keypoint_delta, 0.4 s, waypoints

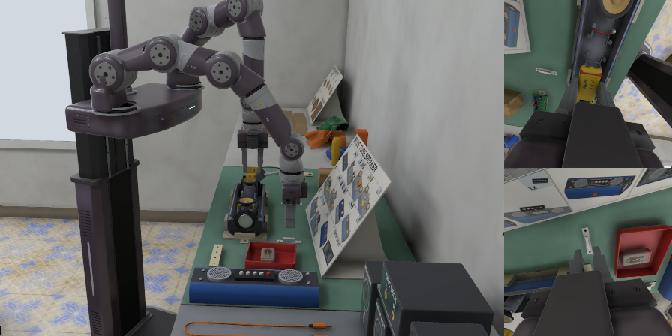R 115 630 1344, 0 100 0, -5 0 -100, 22. L 8 550 1568, 0 100 0, -100 0 0, 37. Base. Camera 697, 0 33 94, 100 -1 0

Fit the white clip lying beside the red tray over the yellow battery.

R500500500500500500500500500 L488527449510500502490501497 B500500500
